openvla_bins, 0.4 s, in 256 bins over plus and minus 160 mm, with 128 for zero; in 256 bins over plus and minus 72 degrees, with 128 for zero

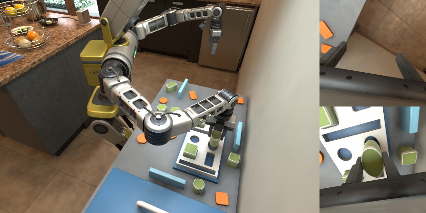R 245 126 845, 0 74 67, 93 25 -28, 41. L 315 -356 1175, 0 74 68, 4 -68 74, 110. Base. Camera 767, 0 -74 -68

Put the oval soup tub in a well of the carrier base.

128 144 145 128 127 127 72 128 128 128 128 128 128 255 128 128 128
